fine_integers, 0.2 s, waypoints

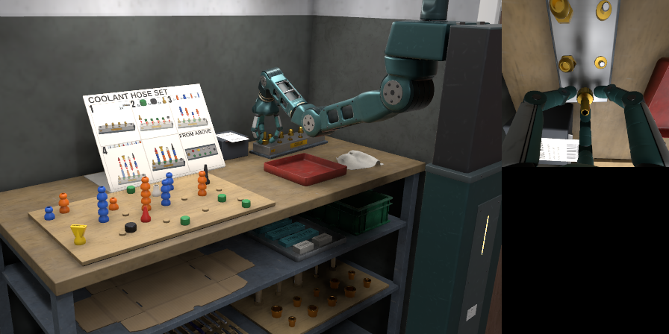R 697 -78 62, 0 0 -100, -90 44 0, 32, tips 0 -25 152, 21 12 152, -21 12 152. Base. Camera -666 1162 548, 72 -62 -31, -65 -76 2
69673,-7766,6249,16545,-26651,45,3211,0,-2463,15181,2096,1210,15165,-2099,1212,15167,0,0,0

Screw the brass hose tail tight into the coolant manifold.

69658,-7803,6222,18169,-25606,20,3315,0,-2502,15210,2166,1235,15166,-2164,1276,15171,-4,-1,-1
